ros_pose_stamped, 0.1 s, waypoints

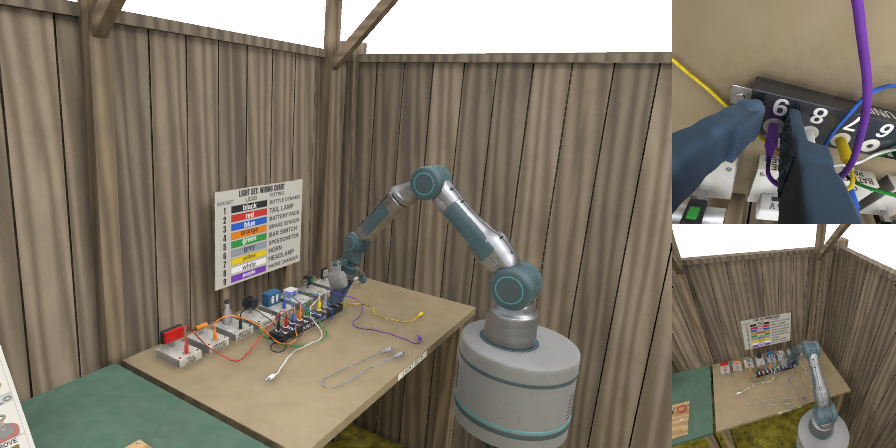R 683 -66 885, 29 7 -95, 8 99 10, 20. Base. Camera -190 1524 1619, 47 -85 -23, -87 -49 5
pose: {position: {x: 0.6830, y: -0.0663, z: 0.8847}, orientation: {x: 0.048, y: 0.987, z: 0.041, w: 0.147}}
gripper: {position: 0.0199}
base: {forward: 0.0000, left: 0.0000, turn_left: 0.000}

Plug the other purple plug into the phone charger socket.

pose: {position: {x: 0.6693, y: -0.0626, z: 0.9147}, orientation: {x: 0.001, y: 0.993, z: 0.014, w: 0.121}}
base: {forward: -0.0002, left: -0.0011, turn_left: 0.000}
